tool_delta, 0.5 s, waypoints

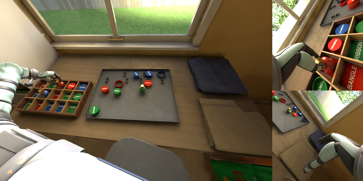R 414 206 10, 0 100 -1, -7 1 100, 81, tips 13 -10 103, 18 89 104, 3 90 105. L -567 471 403, 0 100 1, -59 1 -81, 8, tips 13 -24 104, 13 -51 105, 5 -37 53. Camera 548, -5 83 55, 100 6 0

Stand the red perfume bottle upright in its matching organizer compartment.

R500500500500500501500 L500499505499501501505t500503500i500497500m500501501
